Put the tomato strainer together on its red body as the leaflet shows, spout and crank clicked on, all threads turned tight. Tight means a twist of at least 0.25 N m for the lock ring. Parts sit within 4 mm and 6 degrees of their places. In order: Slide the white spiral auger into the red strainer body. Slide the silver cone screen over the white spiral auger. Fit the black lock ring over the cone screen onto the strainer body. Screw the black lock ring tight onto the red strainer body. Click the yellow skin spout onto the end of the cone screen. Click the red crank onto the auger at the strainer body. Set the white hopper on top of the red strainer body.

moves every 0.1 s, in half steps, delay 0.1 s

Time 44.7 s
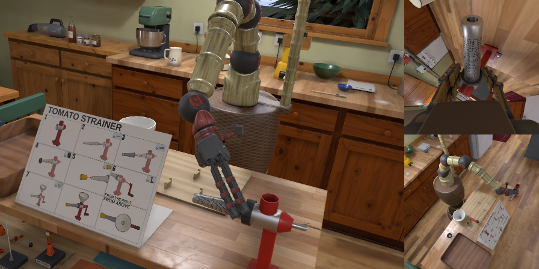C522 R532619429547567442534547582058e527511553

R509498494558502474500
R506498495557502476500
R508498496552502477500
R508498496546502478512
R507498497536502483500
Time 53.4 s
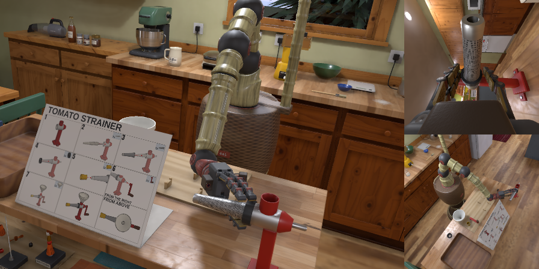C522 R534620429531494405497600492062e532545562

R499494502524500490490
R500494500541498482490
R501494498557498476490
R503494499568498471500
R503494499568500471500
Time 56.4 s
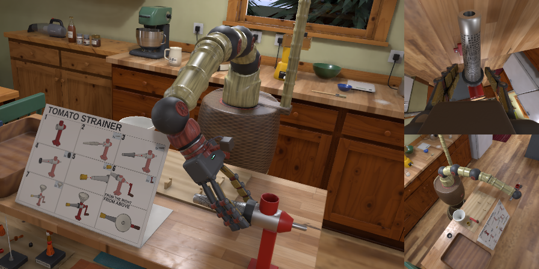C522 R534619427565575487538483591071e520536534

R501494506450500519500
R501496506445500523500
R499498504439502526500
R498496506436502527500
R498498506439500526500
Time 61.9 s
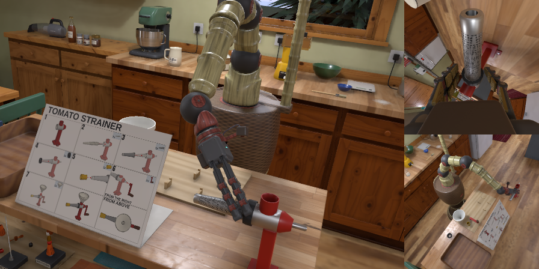C522 R534619427545563437534553578070e528511552

R499496504443500524500
R501498503440500524500
R501498503434500525500
R499498502430500528500
R498496503428500528500
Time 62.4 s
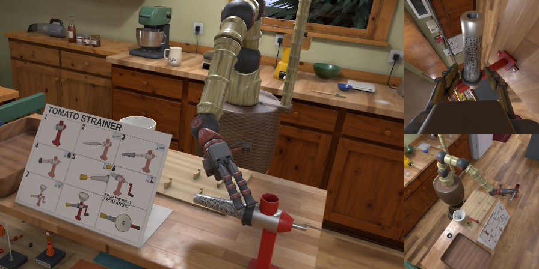C522 R534619428535537414519587545070e532523562

R498496503434502525460
R497496505452502518460
R499492504469500510460
hold
R502494504497500501460
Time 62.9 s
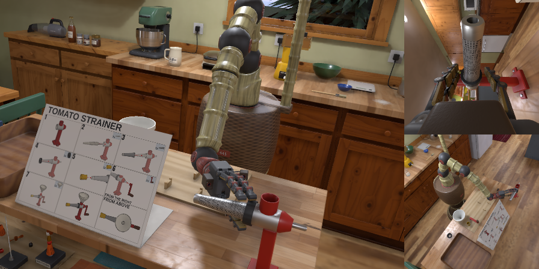C522 R534620428531495405498600495067e532543561

R501494503508500496460
R500494500521500490490
R500494500540498484490
R501494498555498477490
R502494497565498472500
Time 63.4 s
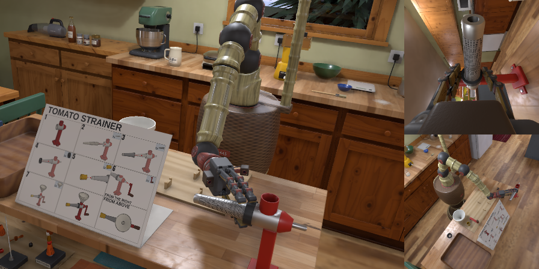C522 R534620429531502405502600503058e532537563

R504494498568500471500
R502494497564500473500
R503494495560500476500
R503494495557500476500
R503496495555500477500
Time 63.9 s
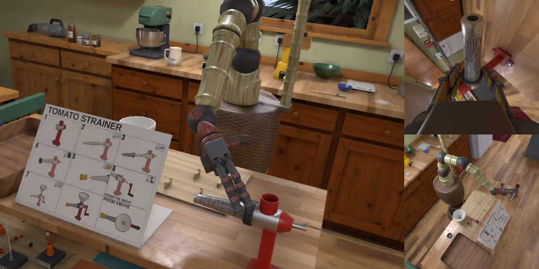C522 R534619429538547420524578557058e530515559

R505496496555500477500
R505496496555500477500
R505496496557500476500
R503496495557500476500
R503496495557500476500
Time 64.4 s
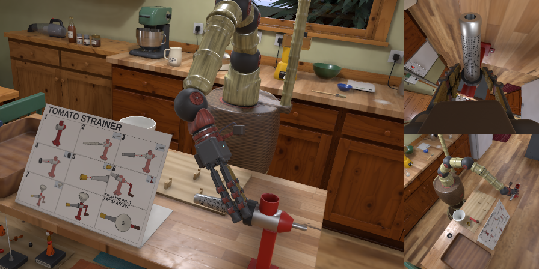C522 R534619428552573456537528589058e525513546

R503496495552500477500
R502496497544502482512
R504496498531502487500
R503496499518502491500
R503496499508502496500
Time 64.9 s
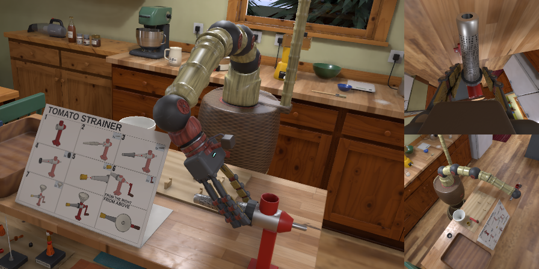C522 R534619427565575489537480591058e520537532

hold
R501496506
hold
Re497550493
Re497554493
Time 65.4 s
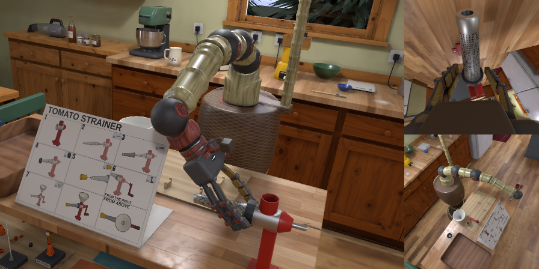C522 R534619427567574492538476589070e520541531

hold
hold
hold
R501496506491500503500
R501496506478500507500
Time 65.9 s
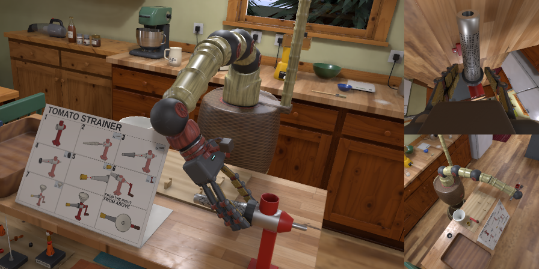C522 R534619426567574491538477590070e520542531

R501492506465500512500
R500494507456500518500
R500494507449500521500
R501496506440500524500
R499498504436500527500
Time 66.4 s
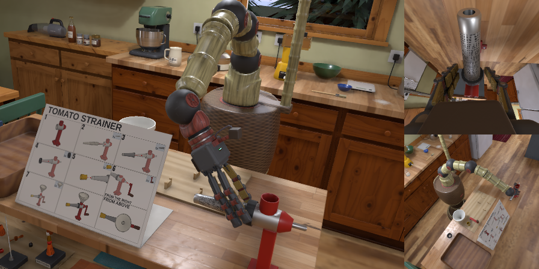C522 R535618427556574464538515591070e523520541

R500498507436502527500
R498498506440502524500
R498498506443500524500
R499498504443500524500
R501498503442500526500
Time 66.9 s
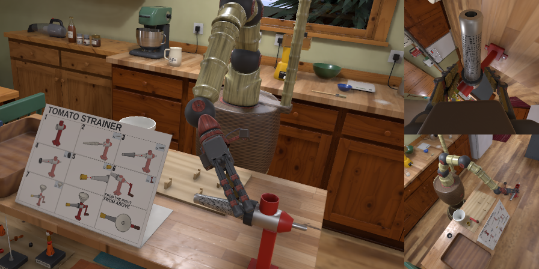C522 R535619428541556428529567568070e529512555

R501498503437500525500
R499498504433500527500
R498498503430502528500
R498496503428502528500
R498496503435500524460
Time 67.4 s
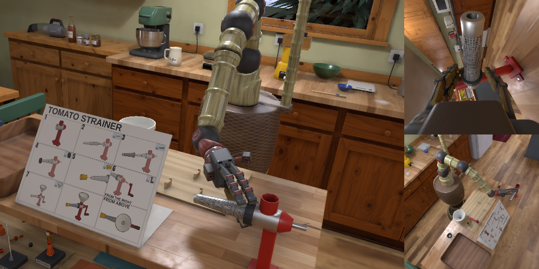C522 R535620428532517407508598520070e532529564

R497496505454500517460
R498492503473500508460
R501492506488500504500
R501492503500500500500
R500492500511500495460
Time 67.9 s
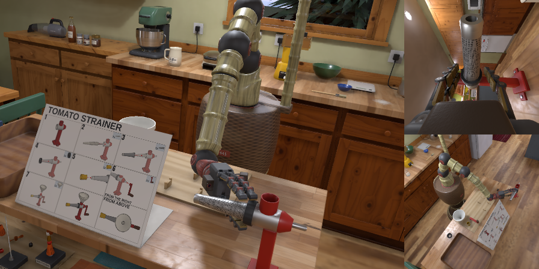C522 R534620429531493405497600492064e532545562

R500494500525500488460
R501494498542500480490
R502494497558498474490
R502494497568498471490
R502494497570500472500
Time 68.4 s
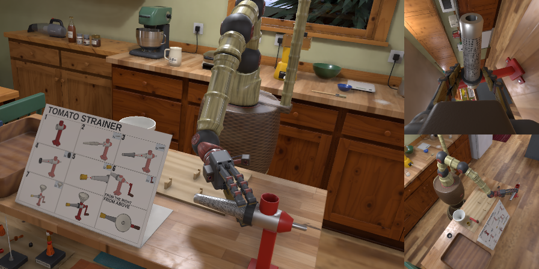C522 R534620429533522408512596527058e532532563

R502494497566500475500
R502494497560500476500
R502494497556500478500
R503496495555502477500
R503496495556502478500
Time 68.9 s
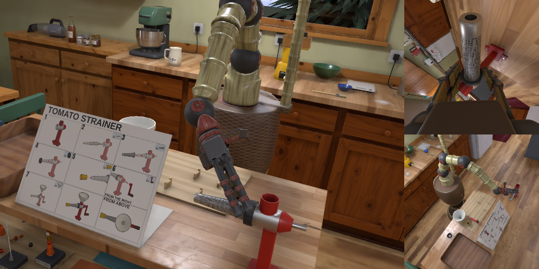C522 R534619428543560433530560574058e529512556

R503496495557500476500
R503496495557500476500
R502496497558502474500
R502498497555502477500
R502498497548502479500
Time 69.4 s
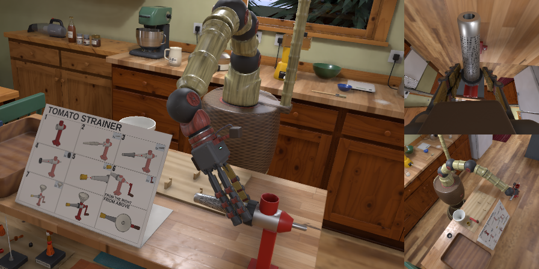C522 R534619427556575467538513592058e524518542

R502498497540502484512
R501496498530502489500
R503498499517502492500
hold
R502498504501502498500
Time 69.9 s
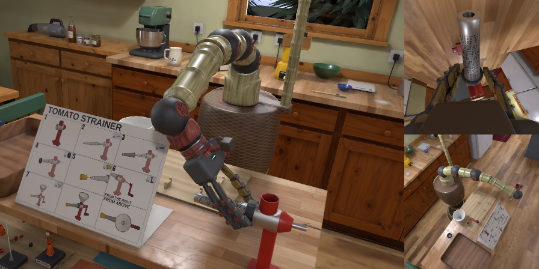C522 R535619426567574492537476590065e520541531

hold
hold
hold
R499496504
hold
hold
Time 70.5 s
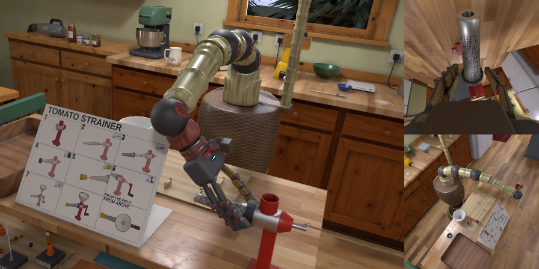C522 R535619426567574492538476589070e520541531

hold
R499496504491500503500
R499496504480500508500
R501492506464500514500
R502494508454500517500
R502494508449500521500
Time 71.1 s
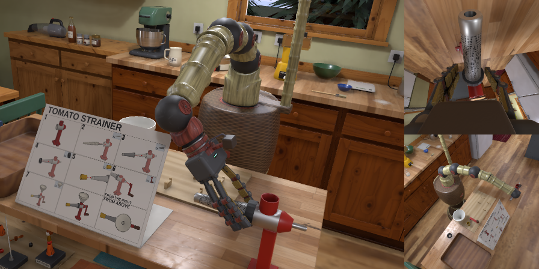C522 R535619426563575482538490592070e521530535

R500498507443500524500
R499498504436500527500
R498498506439502526500
R498496506442502526500
R499498504443500524500
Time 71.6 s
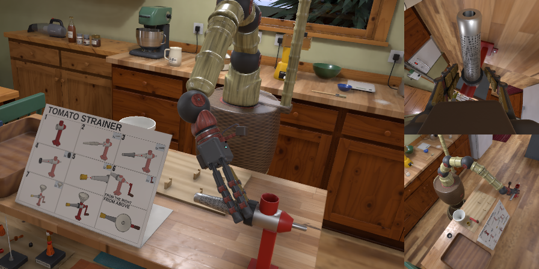C522 R535619427548567444535544583070e527510550

R499500504443500524500
R501498503441500523500
R499498504437500525500
R498498503433500527500
R498496503430500528500
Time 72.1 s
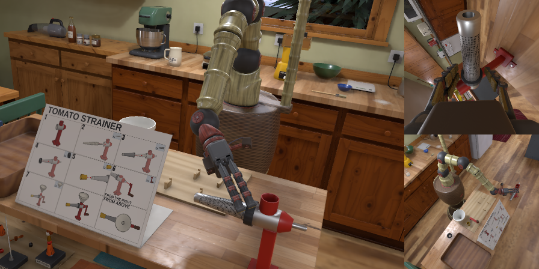C522 R535619428537544418523581553070e531518560

R499496502428500528500
R498496503434502525460
R497496505452502518460
R499492504470500509460
R499492504486500503500
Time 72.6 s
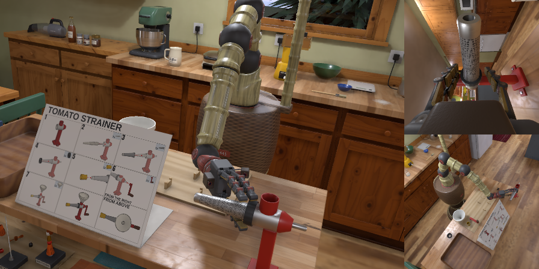C522 R535620428531498405499600498070e532541560

R501492503498500499460
R502492501509500497460
R502494501524498490490
R501492498543498483490
R502492497557498476490
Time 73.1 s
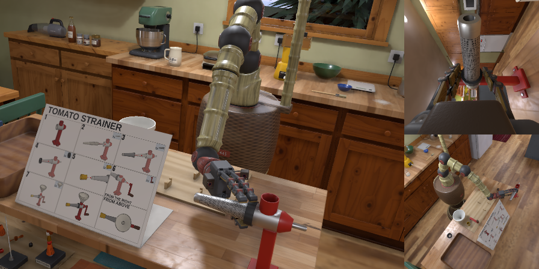C522 R535620429531497405499600497058e532539560

R502492497567500473500e503430514
R502492497567500473500
R502494497566500475500
R503494495560500476500
R503494495556500478500
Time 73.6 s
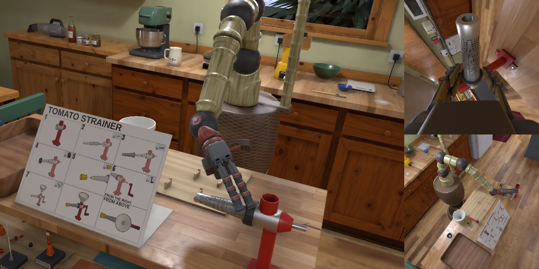C522 R534619428537544418523581554058e531519561

R503494495556500478500
R505494496556500478500
R503496495553500478500
R503496495550500481500
R502496497546500483500
